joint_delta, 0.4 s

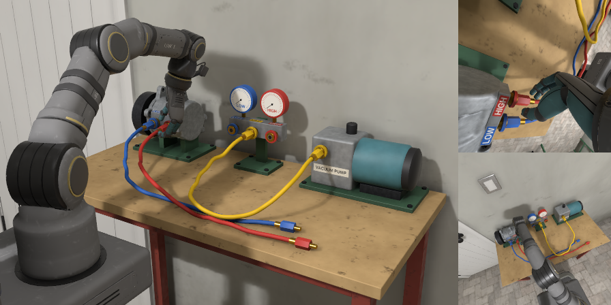R joints -21 45 -18 59 30 88 119, 545 182 110, 11 74 -66, -49 -54 -69, 30, tips 12 18 105, 18 61 105, 4 61 105. Torso joints 486. Base. Camera -439 -690 513, 77 53 -35, 56 -83 -2

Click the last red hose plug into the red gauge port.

R505429451579441560545499t500500500i500500500m500500500
